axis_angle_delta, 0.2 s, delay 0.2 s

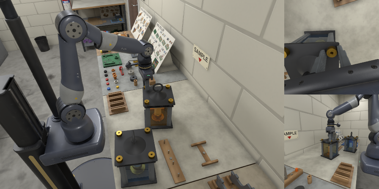R 445 103 1053, 0 0 -100, -3 100 0, 31. Base. Camera 257 -685 1652, 16 76 -63, 97 -24 -5

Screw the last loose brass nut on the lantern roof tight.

position: 0.0 0.0 0.0; rotation: -0.49 0.01 -0.87 0.1; gripper: 0.0
base: 0.0 0.0 0.0
